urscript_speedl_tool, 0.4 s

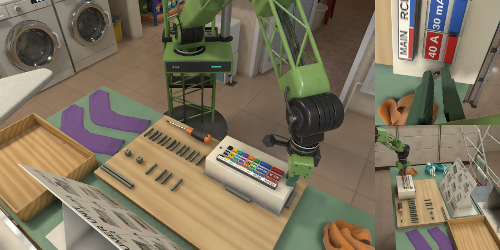R 265 628 470, 0 100 0, 23 0 97, 14. Base. Camera 720, -2 66 75, 100 3 0

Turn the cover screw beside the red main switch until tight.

speedl(in_tool([0.001, 0.009, 0.000, -0.01, 0.00, -1.57]), a=5)
rq_move(221)
set_base([0.000, 0.000, 0.000])
